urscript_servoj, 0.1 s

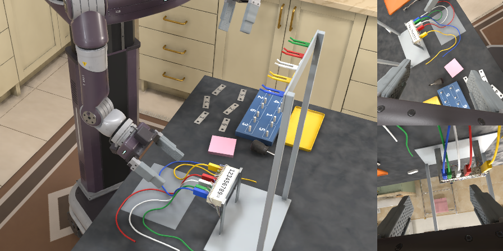R joints 16 55 54 67 -49 -59 3, 546 -169 970, 75 45 -49, -51 86 0, 94. L joints 17 1 33 129 81 35 -13, 366 156 1180, 31 -51 -80, -92 6 -39, 94. Torso joints 915. Camera 1321 -688 1869, -62 46 -63, 57 82 4
servoj([0.2829, 0.9600, 0.9427, 1.1781, -0.8471, -1.0304, 0.0522]) # right
rq_move(0) # right
servoj([0.2943, 0.0179, 0.5709, 2.2531, 1.4205, 0.6147, -0.2242]) # left
rq_move(0) # left
set_torso([0.915])

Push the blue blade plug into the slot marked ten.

servoj([0.3087, 0.9180, 0.9608, 1.2185, -0.8696, -1.0454, 0.0414]) # right
